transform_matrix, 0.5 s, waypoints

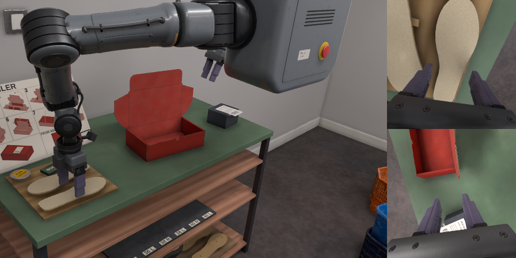R 488 -251 241, 3 38 -93, 100 -7 0, 40. L 331 456 54, -1 0 -100, -99 -11 1, 72. Base. Camera -555 872 707, 63 -65 -42, -68 -73 9
right matrix: 0.069 0.997 0.027 0.488 0.923 -0.074 0.378 -0.251 0.379 -0.001 -0.925 0.241; gripper: 0.040
left matrix: 0.111 -0.994 -0.005 0.331 -0.994 -0.111 -0.001 0.456 0.001 0.006 -1.000 0.054; gripper: 0.072
base: 0.000 0.000 0.000

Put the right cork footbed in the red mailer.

right matrix: 0.068 0.997 0.027 0.488 0.923 -0.074 0.378 -0.250 0.379 -0.001 -0.925 0.241
left matrix: 0.103 -0.995 0.003 0.332 -0.995 -0.103 -0.001 0.457 0.001 -0.003 -1.000 0.030
